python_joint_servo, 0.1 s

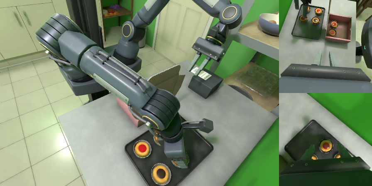R joints -5 56 10 52 -13 54 -35, 705 -71 71, 32 34 -88, 73 -69 0, 75. L joints 8 26 9 78 9 75 -89, 521 177 166, 3 -53 -85, -100 -6 1, 24. Torso joints 436. Base. Camera 750 -317 524, -51 46 -72, 61 79 7
right.servo_j([-0.090, 0.979, 0.171, 0.899, -0.221, 0.948, -0.610])
right.gripper.move(0.075)
left.servo_j([0.137, 0.461, 0.152, 1.356, 0.149, 1.304, -1.559])
left.gripper.move(0.024)
torso.move(0.436)
base.move(0.000, 0.000, 0.000)

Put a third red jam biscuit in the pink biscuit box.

right.servo_j([-0.090, 0.978, 0.171, 0.900, -0.221, 0.949, -0.610])
left.servo_j([0.155, 0.489, 0.165, 1.303, 0.143, 1.368, -1.630])
